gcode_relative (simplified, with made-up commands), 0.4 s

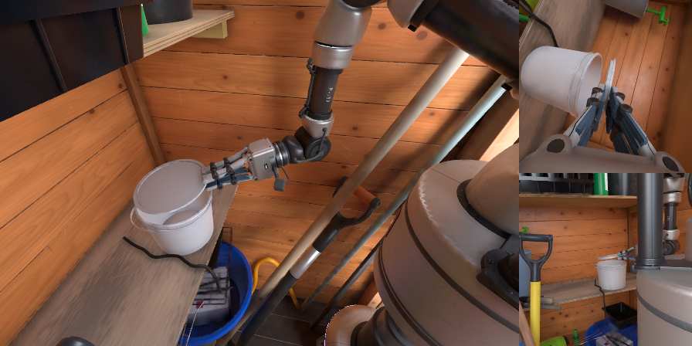R 458 365 193, 29 94 -19, 6 18 98, 9. Camera 56 496 551, 64 -42 -65, -56 -83 0

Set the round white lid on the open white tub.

G91 G1 X-0.3 Y1.3 Z-12.2 A-2.0 B0.7 C0.0 S0.4
